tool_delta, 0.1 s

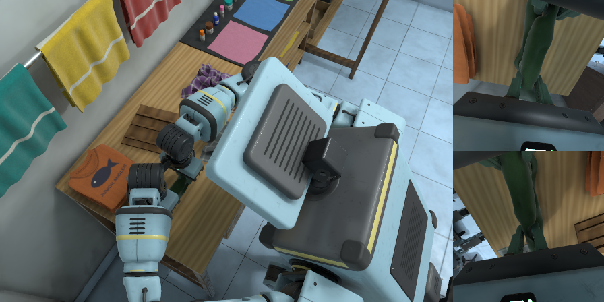R -136 917 412, 0 100 0, -87 0 50, 19. L -194 917 318, 0 100 0, 87 0 -50, 25. Base. Camera 1811, -1 88 48, 100 2 0

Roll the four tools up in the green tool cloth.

R500500500500500500499 L500500500500500500495 B500500500
